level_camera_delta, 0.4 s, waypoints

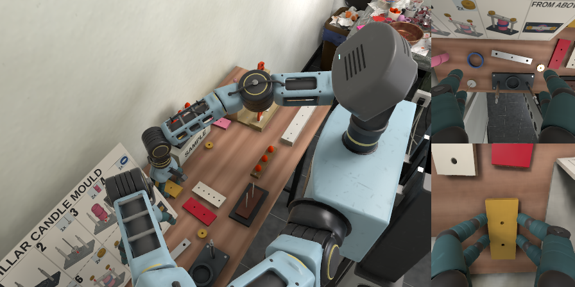R -186 961 605, 0 100 0, -57 0 -82, 37, tips 19 -28 130, 19 26 130, -19 26 130, -19 -27 130. L -179 770 339, 0 100 0, 52 0 86, 112, tips 19 66 131, 19 -66 131, -19 -66 131, -19 66 131. Base. Camera 974, -3 78 63, 100 3 0

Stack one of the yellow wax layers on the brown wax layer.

R500495499500499500485t500510498i500487497m500487497r500516496 L499500500i500499500m500499500r500500500 B500500500
